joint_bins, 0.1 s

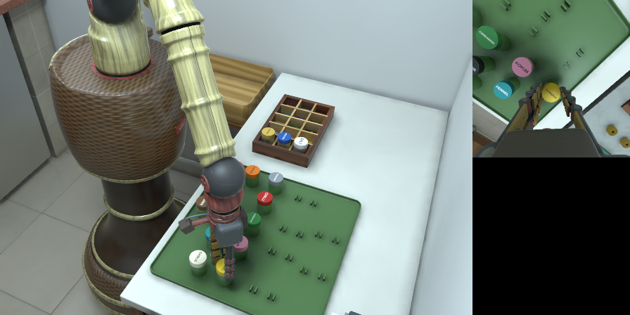R joints 41 39 31 75 0 35 -82, 517 -422 808, 0 -1 -100, 66 -75 0, 39. Torso joints 262. Camera 763 -1011 1702, -26 70 -66, 94 35 0

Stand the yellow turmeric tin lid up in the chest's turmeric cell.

128 122 127 131 128 132 128 69 128
